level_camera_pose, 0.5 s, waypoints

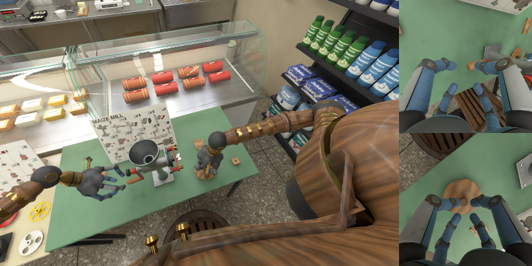R 39 818 341, -13 99 4, -52 -10 85, 39, tips 0 -30 179, 29 0 178, 0 29 178, -30 0 179. L -418 789 228, 47 87 17, 34 -35 87, 66, tips 0 43 179, 43 0 179, 0 -43 179, -43 0 179. Base. Camera 901, 0 82 57, 100 0 0
R510705335487599504448490585039t500500500i500500500m500500500r500500500 L395697307547587517534465587066t500500500i500500500m500500500r500500500 B500500500

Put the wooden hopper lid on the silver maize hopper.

R510715335487599504448490585039t500501500i499500500m500499500r501500500 Lm500500501r500500501
